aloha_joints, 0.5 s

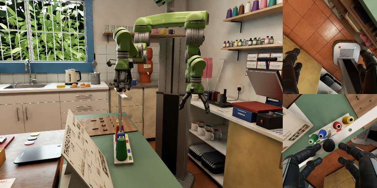R joints -19 35 56 16 129 136 -43, 620 -15 336, 0 0 -100, -98 -18 0, 37, tips 18 -26 147, 18 26 147, -18 26 147, -18 -26 146. L joints 18 -39 64 90 64 -152 135, 358 289 207, 0 0 -100, 0 -100 0, 126, tips 18 74 147, 18 -74 147, -18 -74 147, -18 74 147. Torso joints 848. Base. Camera 1414 523 484, -86 -47 -18, -48 88 1
[0.316, -0.685, 1.119, 1.564, 1.109, -2.655, 2.364, 1.00, 0.018, 0.074, 0.147, 0.018, -0.074, 0.147, -0.018, -0.074, 0.147, -0.018, 0.074, 0.147, -0.324, 0.613, 0.974, 0.277, 2.258, 2.366, -0.744, 0.29, 0.018, -0.026, 0.147, 0.018, 0.026, 0.147, -0.018, 0.026, 0.147, -0.018, -0.026, 0.146, 0.848, 0.000, 0.000, 0.000]

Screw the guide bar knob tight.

[0.315, -0.686, 1.121, 1.562, 1.110, -2.656, 2.366, 1.00, 0.018, 0.074, 0.147, 0.018, -0.074, 0.147, -0.018, -0.074, 0.147, -0.018, 0.074, 0.147, -0.312, 0.517, 1.103, 0.254, 2.245, 2.387, -1.834, 0.30, 0.018, -0.027, 0.147, 0.018, 0.026, 0.147, -0.018, 0.026, 0.147, -0.018, -0.026, 0.146, 0.847, 0.000, 0.000, 0.000]
